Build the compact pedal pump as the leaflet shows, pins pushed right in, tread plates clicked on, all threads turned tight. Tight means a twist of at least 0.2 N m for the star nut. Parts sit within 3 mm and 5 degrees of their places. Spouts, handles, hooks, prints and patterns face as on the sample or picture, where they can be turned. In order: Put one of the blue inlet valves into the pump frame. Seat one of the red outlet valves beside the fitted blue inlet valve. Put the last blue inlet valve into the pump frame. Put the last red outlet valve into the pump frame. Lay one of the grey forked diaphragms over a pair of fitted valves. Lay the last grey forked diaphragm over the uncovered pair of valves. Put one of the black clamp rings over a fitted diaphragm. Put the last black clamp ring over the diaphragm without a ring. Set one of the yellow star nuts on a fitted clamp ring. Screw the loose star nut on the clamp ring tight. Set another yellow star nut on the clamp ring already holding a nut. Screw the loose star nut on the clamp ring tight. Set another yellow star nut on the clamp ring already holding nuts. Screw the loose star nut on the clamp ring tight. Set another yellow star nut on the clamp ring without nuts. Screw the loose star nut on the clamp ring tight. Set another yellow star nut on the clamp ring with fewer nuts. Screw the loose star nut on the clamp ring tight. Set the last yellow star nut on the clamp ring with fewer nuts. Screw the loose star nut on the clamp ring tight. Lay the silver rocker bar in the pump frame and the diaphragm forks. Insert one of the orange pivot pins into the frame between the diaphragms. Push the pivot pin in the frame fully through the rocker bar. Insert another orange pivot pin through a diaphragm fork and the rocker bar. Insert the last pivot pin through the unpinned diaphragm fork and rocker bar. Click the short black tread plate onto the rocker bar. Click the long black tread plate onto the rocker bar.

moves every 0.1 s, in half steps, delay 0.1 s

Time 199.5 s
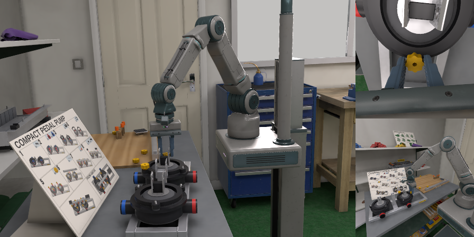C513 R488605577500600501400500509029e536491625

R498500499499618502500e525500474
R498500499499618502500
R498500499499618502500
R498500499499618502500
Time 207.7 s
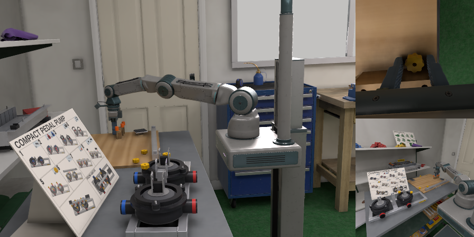C513 R412626747498600500493500600038e488557702

R500500500500500500462
hold
hold
hold
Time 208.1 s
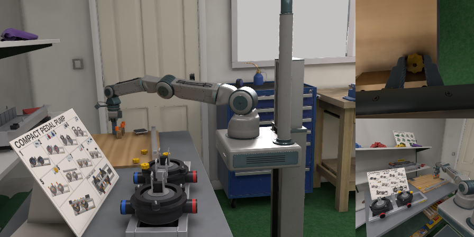C513 R412626747498600500493500600028e488557702

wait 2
R500484500
R498464499
R498444499
R500434497500498500500
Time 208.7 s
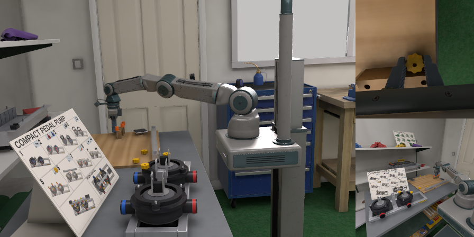C513 R411620746498600500493500600028e488556702

R505434484500488500500
R515438464500478500500
R527442435503468500500
R537448415503462500500
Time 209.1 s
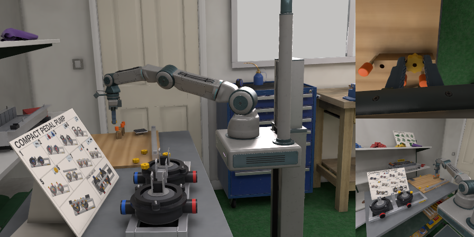C513 R414607740498600500479500598028e490537695

R542456402501456498500e533378417
R548464398501454498500
R548468398501452498500
R549470396500450497500
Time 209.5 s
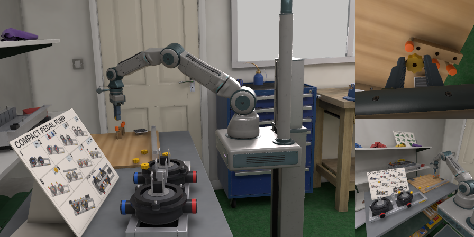C513 R423599719497600501449498586028e499514679

R548474398501450496500
R547478395502448497500
R547478395501446498500
R549478396501444498500
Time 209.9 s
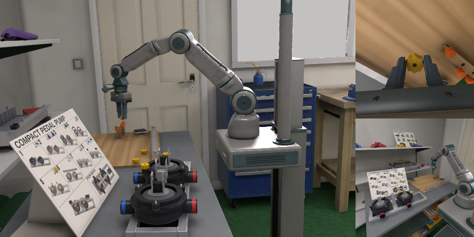C513 R433594698499600501421498562028e510500669

R548480398500444497500
R547482395500444497500
R546482397501444498500
R546482400501444498500
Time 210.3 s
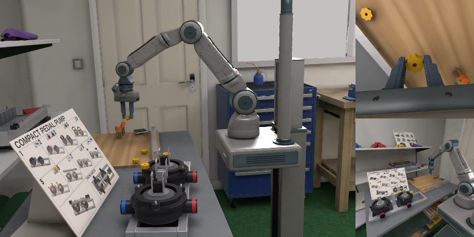C513 R443590677499600501403499525028e521491663

R546484400501444498500
R545486401500442497500
R545486401500442497500
R545486401500444497500
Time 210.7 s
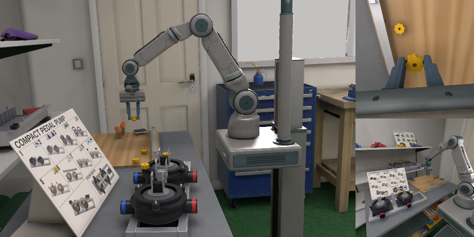C513 R452587656500600501401500484028e529486659

R545486401501444498500
R546488400500444497500
R546488400500444497500
R545490401498442499500
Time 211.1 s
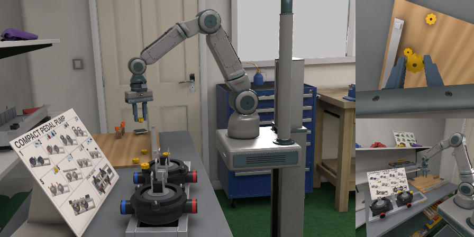C513 R462584636501600502415502447028e536483655

R546490400498442499500e522494474
R546490400500444497500
R546490397501444498500
R546490397498444499500
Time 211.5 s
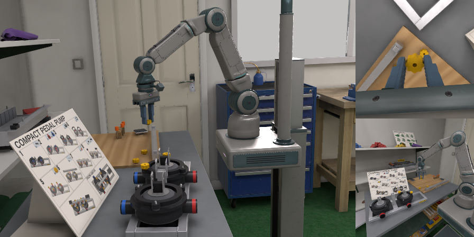C513 R471583615501600502444503417028e539482650

R549490396498444499500
R550492395500444497500
R549496394500444497500
R547498395500446497500
